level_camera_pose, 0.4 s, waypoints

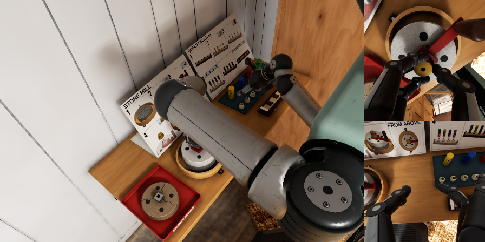R 165 815 880, -45 79 41, 67 -1 75, 48, tips 0 -34 145, 23 96 135, 0 32 147, -23 102 129. L -52 907 687, 0 100 0, 100 0 -2, 29, tips 0 22 145, 23 -2 145, 0 -25 147, -23 5 143. Base. Camera 1038, -10 74 66, 99 13 0
R541704470455579541567499575048t500500500i500500500m500500500r500500500 L487727422500600500600500498029t500500500i500500500m500500500r500500500 B500500500

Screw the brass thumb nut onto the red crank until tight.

R541704470455579542567498574048i500504496 L486727422501600500594499535040t500507500i500487501m500493500r500488502 B500499500
